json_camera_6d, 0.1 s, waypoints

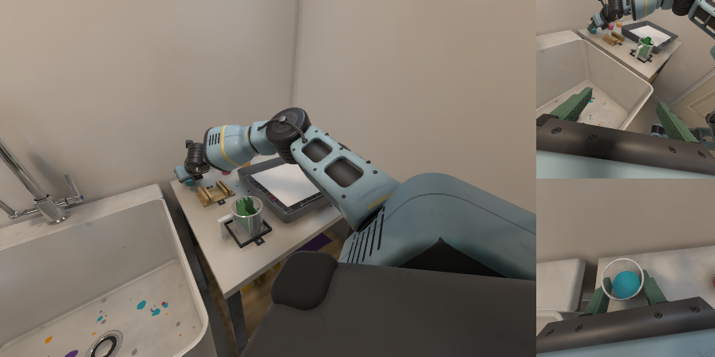R -320 -4 721, -51 29 81, 72 -36 59, 49. L -308 203 129, 34 1 94, 92 19 -34, 110. Base. Head -58 32. Camera 405, 0 -85 -52
{"right": {"position": [-0.320, -0.004, 0.721], "rotation": [-0.467, -0.884, 0.025, 0.721, -0.364, 0.589], "gripper": 0.049}, "left": {"position": [-0.308, 0.203, 0.129], "rotation": [0.185, -0.981, -0.061, 0.921, 0.194, -0.337], "gripper": 0.110}, "base": [0.000, 0.000, 0.000], "head": [-1.005, 0.552]}

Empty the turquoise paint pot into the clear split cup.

{"right": {"position": [-0.319, -0.019, 0.710], "rotation": [-0.468, -0.883, 0.030, 0.720, -0.362, 0.592], "gripper": 0.046}, "left": {"position": [-0.308, 0.203, 0.130], "rotation": [0.185, -0.981, -0.061, 0.921, 0.194, -0.338], "gripper": 0.110}, "base": [0.000, 0.000, 0.000], "head": [-1.003, 0.553]}
